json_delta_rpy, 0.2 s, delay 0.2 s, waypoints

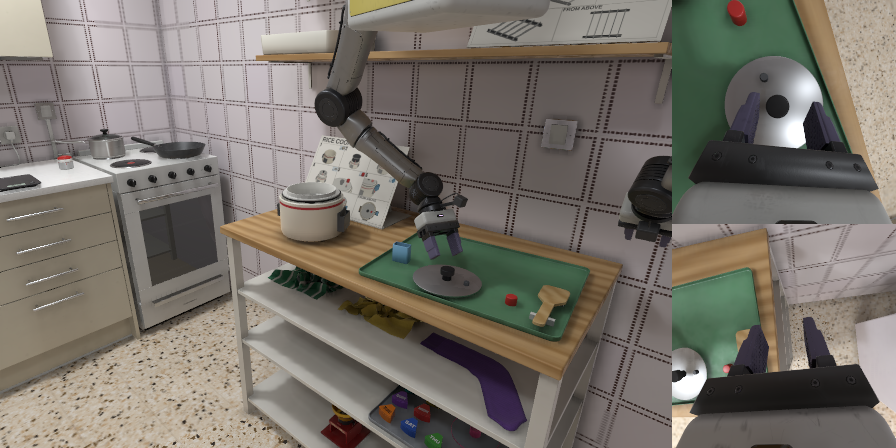R 437 -147 1068, 62 34 -71, 48 -88 -1, 45. L 196 163 939, -2 -65 -76, -100 3 0, 56. Base. Camera -420 -624 1372, 35 87 -35, 93 -37 0

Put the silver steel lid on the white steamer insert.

{"right": {"position": {"x": 0.2, "y": 0.3, "z": 0.1}, "rotation": {"roll": 0.1, "pitch": -0.1, "yaw": -0.4}}, "left": {"position": {"x": 4.1, "y": -4.9, "z": -2.5}, "rotation": {"roll": 0.5, "pitch": -0.3, "yaw": 2.3}}, "base": {"forward": 0.1, "left": -0.1, "turn_left": 0.0}}
